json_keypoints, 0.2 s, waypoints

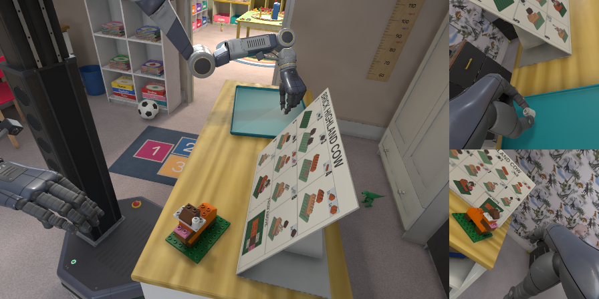R 346 -276 927, 43 8 -90, 85 30 43, 96, tips 15 -12 123, 21 106 124, 4 106 125, -13 107 122, -28 104 102. L 516 445 875, 0 0 -100, -75 66 0, 3, tips 15 -34 124, 16 -60 126, 7 -44 68, -10 -40 60, -21 -40 55. Base. Camera 700 -406 1311, -35 71 -61, 88 48 6
{"right": {"points": [293.6, -285.2, 1035.0, 296.4, -293.5, 902.0, 394.7, -258.2, 952.4], "thumb": [15.0, -12.0, 123.1], "index": [21.1, 105.7, 124.2], "middle": [4.0, 106.3, 125.3], "ring": [-12.5, 106.7, 121.6], "little": [-28.2, 104.4, 102.2]}, "left": {"points": [516.3, 444.1, 994.5, 507.6, 452.0, 874.6, 524.5, 437.0, 874.5], "thumb": [15.1, -34.2, 124.3], "index": [15.6, -59.5, 125.5], "middle": [6.7, -44.1, 67.9], "ring": [-9.9, -40.5, 60.5], "little": [-21.3, -39.9, 54.6]}, "base": [0.0, 0.0, 0.000]}

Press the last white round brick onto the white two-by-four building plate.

{"right": {"points": [293.9, -285.5, 1034.9, 296.6, -293.7, 901.9, 394.9, -258.4, 952.3], "index": [21.1, 105.6, 124.3], "ring": [-12.6, 106.7, 121.6]}, "left": {"points": [512.4, 391.1, 1004.0, 504.9, 397.4, 883.9, 519.4, 383.6, 884.0], "thumb": [16.1, -47.4, 120.3], "index": [17.5, -46.5, 121.2], "middle": [6.7, -44.1, 64.9], "ring": [-9.9, -41.5, 57.5], "little": [-21.3, -40.9, 52.6]}}
